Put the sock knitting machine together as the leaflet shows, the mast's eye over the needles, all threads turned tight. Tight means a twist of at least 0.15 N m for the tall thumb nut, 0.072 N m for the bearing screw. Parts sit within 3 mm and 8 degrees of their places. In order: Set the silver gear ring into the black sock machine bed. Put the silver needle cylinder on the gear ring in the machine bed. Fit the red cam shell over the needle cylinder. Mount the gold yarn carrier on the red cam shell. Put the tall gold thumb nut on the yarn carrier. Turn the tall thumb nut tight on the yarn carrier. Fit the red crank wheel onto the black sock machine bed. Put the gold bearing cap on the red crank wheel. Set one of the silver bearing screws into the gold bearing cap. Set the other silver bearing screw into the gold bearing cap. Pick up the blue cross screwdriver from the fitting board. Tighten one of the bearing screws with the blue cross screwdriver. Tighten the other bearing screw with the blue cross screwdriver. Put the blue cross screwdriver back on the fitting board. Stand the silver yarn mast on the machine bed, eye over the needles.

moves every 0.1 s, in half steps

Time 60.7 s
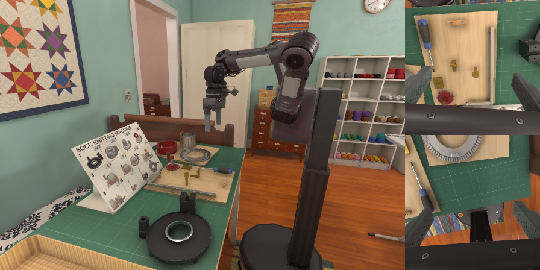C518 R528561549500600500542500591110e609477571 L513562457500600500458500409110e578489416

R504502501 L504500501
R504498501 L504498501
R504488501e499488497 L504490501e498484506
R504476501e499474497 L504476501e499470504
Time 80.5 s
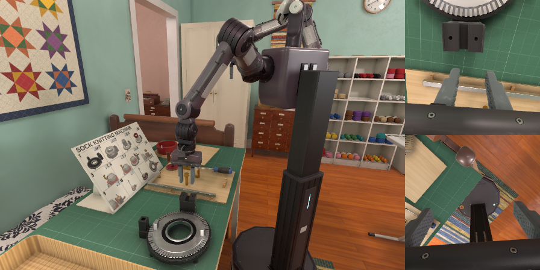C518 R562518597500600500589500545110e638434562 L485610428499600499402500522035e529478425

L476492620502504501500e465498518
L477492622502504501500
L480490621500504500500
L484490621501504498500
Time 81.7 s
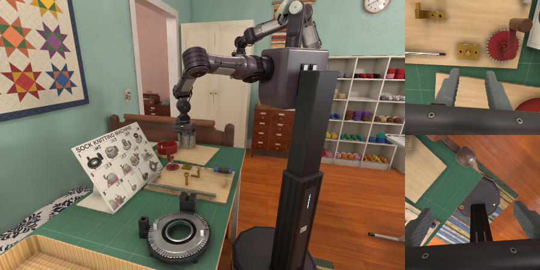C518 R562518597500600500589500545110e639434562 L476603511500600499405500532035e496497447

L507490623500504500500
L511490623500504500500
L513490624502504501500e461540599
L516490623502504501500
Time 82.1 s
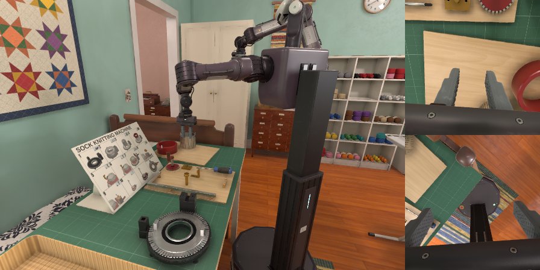C518 R562518597500600500589500545110e639433562 L478600539500600500406500535035e486507467

L518490623499504502500
L523492621500504500500
L525490622502504501500e496504619
L526494618500504500500e504476626
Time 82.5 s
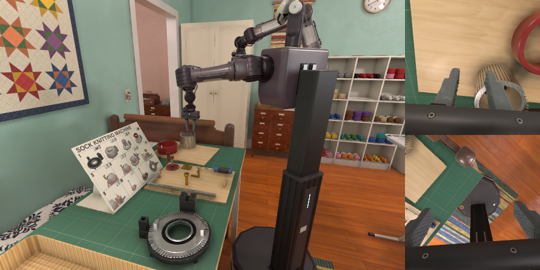C518 R562518597500600500589500545110e639433562 L483598567501600500407501538035e483512493

L528496614e514466626
L524506598501502503500e522468612
L519520572e524480587
L512530541502502501500e519498550
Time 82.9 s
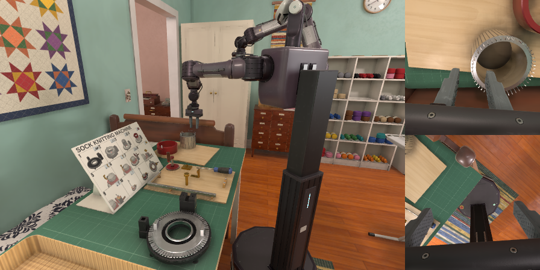C518 R562518597500600500589500545110e639433562 L487601586500600499408500539035e487506516

L507536514e510514528
L504528501e507508516
L503514499e504504506
L503504499e502504507
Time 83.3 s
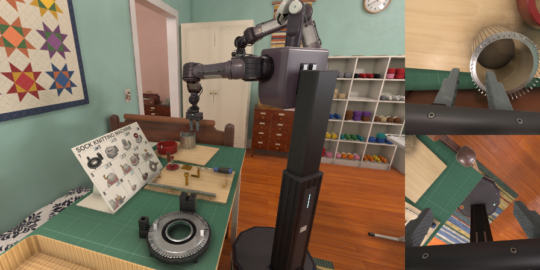C518 R561518596500600500589500545110e639433562 L487606587500600500408500540035e489508519

Le502498507
hold
hold
hold
hold
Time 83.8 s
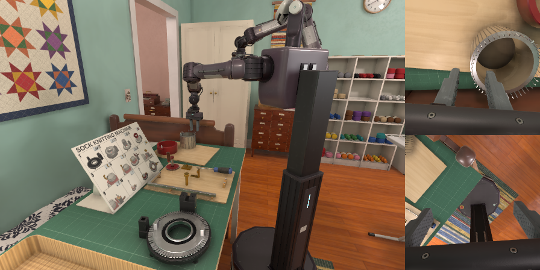C518 R562518597500600500589500545110e639433562 L487606588500600500408500540035e489508520

hold
L504500495
hold
hold
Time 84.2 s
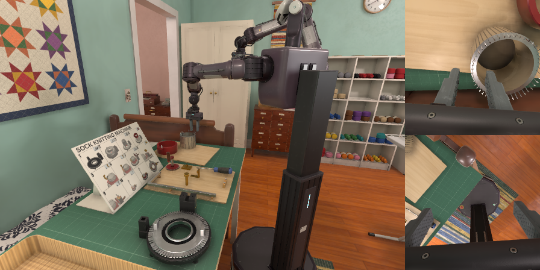C518 R562518597500600500589500545110e639433562 L487606587500600500408500539035e488508519

hold
L503516499
L501534498
L499550497
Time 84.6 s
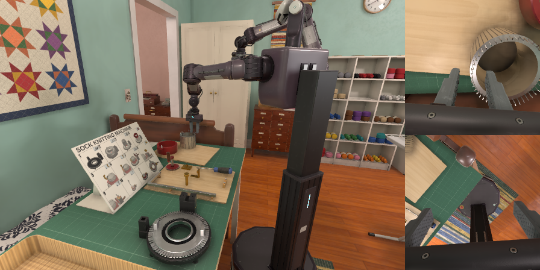C518 R562518597500600500589500545110e639433562 L487611587500600500408500539035e489510520

L501556498
L503554499
L503546499
L503536499
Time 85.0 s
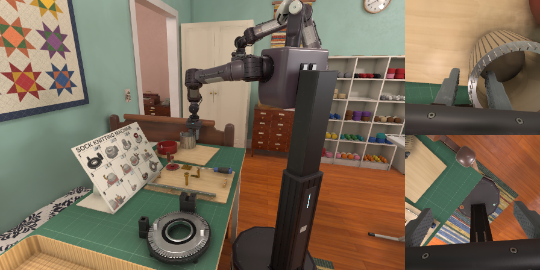C518 R562518597500600500589500545110e639433562 L487622587500600500408500540035e491516523

L503526497
L503512499
L503504499
hold
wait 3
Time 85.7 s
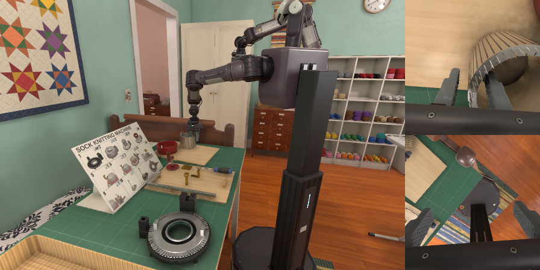C518 R562518597500600500589500545110e639433562 L487624587500600500408500540035e492517523

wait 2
L504500500500498500465
hold
L503500499500500500500
hold
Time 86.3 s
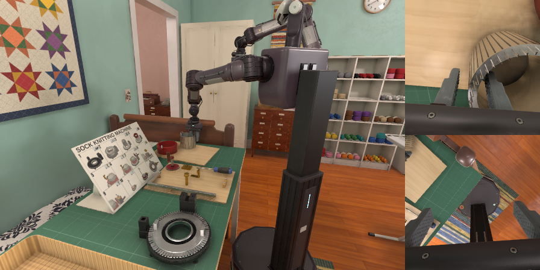C518 R562518597500600500589500545110e639433562 L487624587500600500408500539031e492517523

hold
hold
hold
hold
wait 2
